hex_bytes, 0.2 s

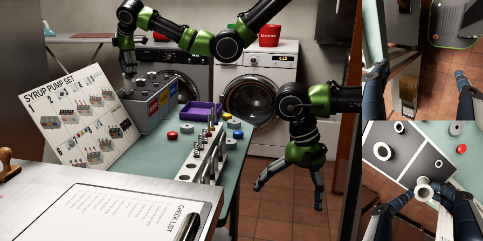R -201 327 1401, 1 100 -1, 48 -1 -88, 29, tips 0 -23 144, 12 23 146, -12 24 146. L 254 494 820, -24 97 6, 93 25 -26, 126, tips 0 75 145, 12 -74 147, -12 -74 147. Base. Camera 1340, 0 34 94, 100 1 0

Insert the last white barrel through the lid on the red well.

7FA8049307F8809802E41800800800800800800800800800800800800800800800000800800800800800800800800800800800800
